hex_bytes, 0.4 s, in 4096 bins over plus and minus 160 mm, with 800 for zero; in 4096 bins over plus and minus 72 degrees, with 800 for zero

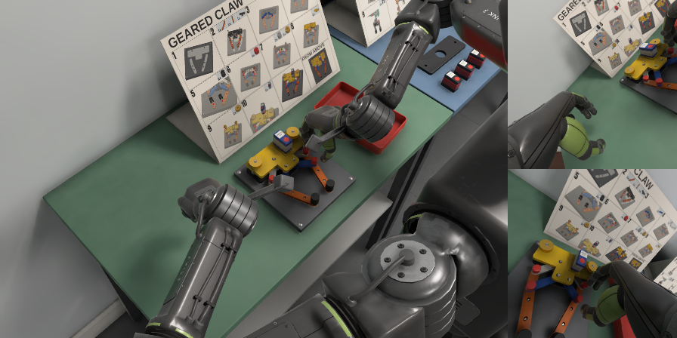R 139 852 644, 1 100 0, -50 0 87, 35, tips 15 22 124, 24 72 125, 6 72 125, -10 40 66, -21 39 59. L -67 804 444, 2 100 0, 49 -1 -87, 47, tips 15 -16 124, 24 -78 126, 6 -77 125, -10 -40 66, -22 -39 59. Base. Camera 915, 0 82 57, 100 0 0

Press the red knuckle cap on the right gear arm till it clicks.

8137EB82F800800800A388008008008008008008008008008008008008008008008007FF80480080080083A800800800800800800800800800800800800800800800800800800
